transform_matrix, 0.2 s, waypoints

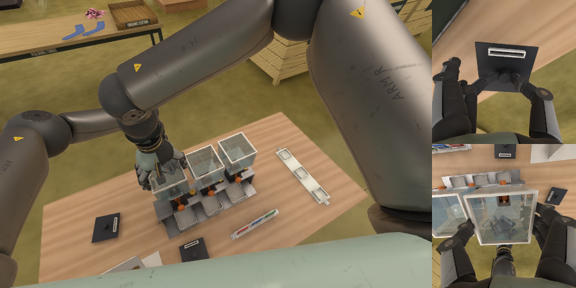R 402 115 374, 0 0 -100, -34 94 0, 98, tips 0 -61 145, 23 55 146, 0 55 147, -23 55 147. L 600 168 132, 0 0 -100, 37 93 0, 16, tips 0 19 144, 23 -81 144, 0 -14 146, -23 -78 145. Base. Camera 130 -8 864, 59 -7 -80, -12 -99 0
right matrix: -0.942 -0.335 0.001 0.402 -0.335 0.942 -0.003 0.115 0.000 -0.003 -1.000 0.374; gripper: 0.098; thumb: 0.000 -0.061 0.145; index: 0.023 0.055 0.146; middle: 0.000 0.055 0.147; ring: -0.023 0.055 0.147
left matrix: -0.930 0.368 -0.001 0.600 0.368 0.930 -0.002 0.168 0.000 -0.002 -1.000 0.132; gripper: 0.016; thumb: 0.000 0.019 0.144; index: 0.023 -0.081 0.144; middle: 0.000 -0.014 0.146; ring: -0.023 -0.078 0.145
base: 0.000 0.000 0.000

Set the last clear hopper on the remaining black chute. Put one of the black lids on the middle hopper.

right matrix: -0.939 -0.344 0.000 0.402 -0.344 0.939 -0.004 0.116 0.001 -0.003 -1.000 0.368; gripper: 0.083; thumb: 0.000 -0.042 0.146; index: 0.023 0.044 0.147; middle: 0.000 0.046 0.148; ring: -0.023 0.045 0.148
left matrix: -0.930 0.369 -0.001 0.600 0.369 0.930 -0.002 0.169 0.000 -0.002 -1.000 0.132; gripper: 0.001; thumb: 0.000 0.005 0.139; middle: 0.000 0.005 0.137
